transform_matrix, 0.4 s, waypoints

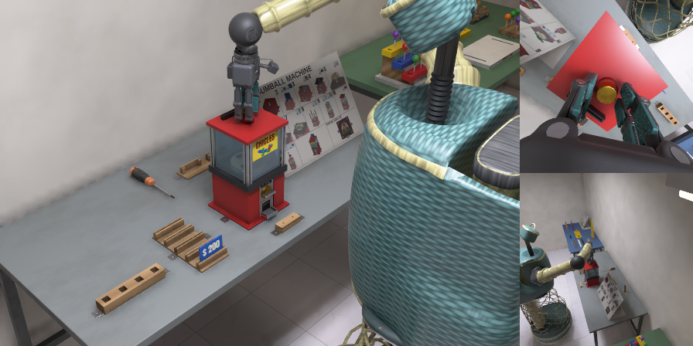R 634 -87 326, 0 0 -100, -40 91 0, 42. Base. Camera -442 1126 1191, 54 -64 -55, -76 -65 0
matrix: -0.915 -0.404 0.001 0.634 -0.404 0.915 -0.004 -0.087 0.001 -0.004 -1.000 0.326; gripper: 0.042
base: 0.000 0.000 0.000

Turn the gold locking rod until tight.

matrix: -0.915 -0.404 -0.001 0.634 -0.404 0.915 -0.006 -0.086 0.003 -0.005 -1.000 0.326; gripper: 0.000
